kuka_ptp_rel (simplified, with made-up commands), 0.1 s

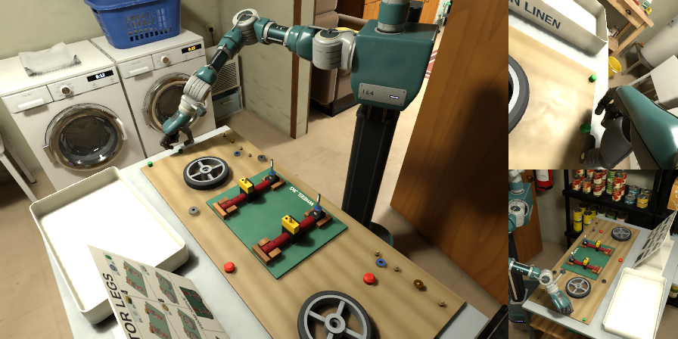R joints 78 107 -100 104 56 -42 55, 363 -595 30, -1 0 -100, 77 -64 -1, 22, tips 16 21 106, 17 73 107, 7 43 74, -10 40 66, -21 40 60. Torso joints 684. Base. Camera 1060 118 703, -67 -39 -64, -47 88 -5

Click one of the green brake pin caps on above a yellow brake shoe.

PTP_REL {A1 -0.11, A2 -0.19, A3 -0.42, A4 -0.11, A5 -0.45, A6 0.39, A7 0.52}
GRIP(20.7)
SET_thumb({thumb_x 0.5, thumb_y 2.5, thumb_z 0.0})
SET_index({index_x -0.1, index_y -2.5, index_z -0.8})
